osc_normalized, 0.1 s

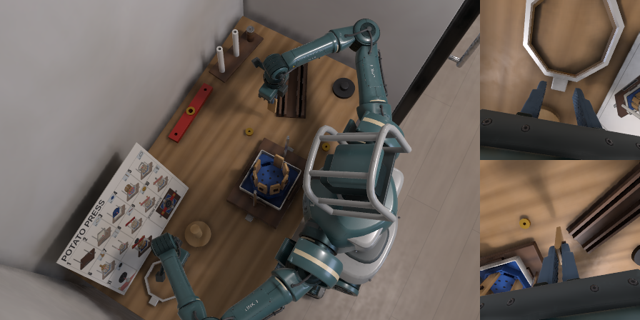R 403 -244 162, 0 0 -100, -10 -100 0, 8. L 431 368 42, -1 0 -100, 100 4 -1, 44. Base. Camera 97 436 1607, 19 -28 -94, -87 -50 -3

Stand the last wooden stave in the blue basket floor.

[-0.054, 0.150, 0.013, -0.008, -0.006, 0.169, 0.89, 0.000, 0.000, 0.000, 0.000, 0.000, 0.000, 0.21, 0.000, 0.000, 0.000]
